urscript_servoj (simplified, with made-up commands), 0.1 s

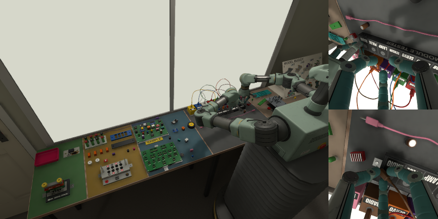R joints 80 23 -96 68 111 -101 0, 589 -187 48, -3 -14 -99, 19 97 -14, 16, tips 0 -15 147, 14 8 147, -14 8 147. L joints 65 24 -76 105 76 -76 45, 533 -36 112, 34 -48 -81, -46 66 -59, 26, tips 0 21 147, 18 -10 146, -18 -10 147. Torso joints 427. Base. Camera -344 837 1099, 70 -25 -67, -35 -94 -2
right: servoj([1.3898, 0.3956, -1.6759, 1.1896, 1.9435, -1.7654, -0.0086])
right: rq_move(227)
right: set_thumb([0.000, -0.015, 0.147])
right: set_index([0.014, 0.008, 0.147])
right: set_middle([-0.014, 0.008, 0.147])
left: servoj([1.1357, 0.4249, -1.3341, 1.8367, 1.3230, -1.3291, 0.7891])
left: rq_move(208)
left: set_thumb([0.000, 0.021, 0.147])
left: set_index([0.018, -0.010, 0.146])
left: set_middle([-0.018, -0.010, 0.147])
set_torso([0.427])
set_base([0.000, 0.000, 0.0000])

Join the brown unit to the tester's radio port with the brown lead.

right: rq_move(229)
right: set_thumb([0.000, -0.013, 0.146])
right: set_index([0.012, 0.007, 0.146])
right: set_middle([-0.013, 0.007, 0.147])
set_base([0.000, 0.000, -0.0003])
